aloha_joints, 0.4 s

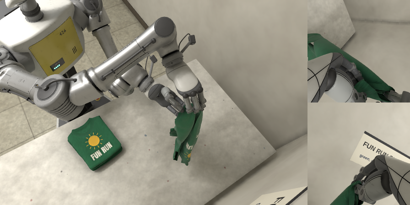R joints 109 24 -62 65 -141 102 -95, 758 39 554, 45 -9 -89, 74 -52 43, 0, tips 20 55 130, 28 64 137, 6 57 134, -11 53 132. L joints 49 -9 -19 107 -26 -85 172, 729 30 498, 90 -33 29, -42 -42 81, 19, tips 16 -33 134, 25 -70 135, 6 -67 135, -11 -66 131. Torso joints 774. Base. Camera 817 -301 1165, -25 39 -89, 81 58 3
[0.849, -0.151, -0.324, 1.875, -0.456, -1.489, 3.010, 0.19, 0.016, -0.033, 0.134, 0.025, -0.070, 0.135, 0.006, -0.067, 0.135, -0.011, -0.066, 0.131, 1.910, 0.415, -1.081, 1.127, -2.468, 1.779, -1.660, 0.00, 0.020, 0.055, 0.130, 0.028, 0.064, 0.137, 0.006, 0.057, 0.134, -0.011, 0.053, 0.132, 0.774, 0.000, 0.000, 0.000]

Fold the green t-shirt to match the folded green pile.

[0.845, -0.149, -0.322, 1.872, -0.455, -1.482, 3.010, 0.08, 0.017, -0.038, 0.134, 0.025, -0.063, 0.135, 0.006, -0.059, 0.135, -0.011, -0.059, 0.131, 1.910, 0.415, -1.081, 1.127, -2.468, 1.779, -1.660, 0.00, 0.023, 0.081, 0.114, 0.020, 0.036, 0.123, 0.006, 0.046, 0.129, -0.011, 0.053, 0.132, 0.774, 0.000, 0.000, 0.000]
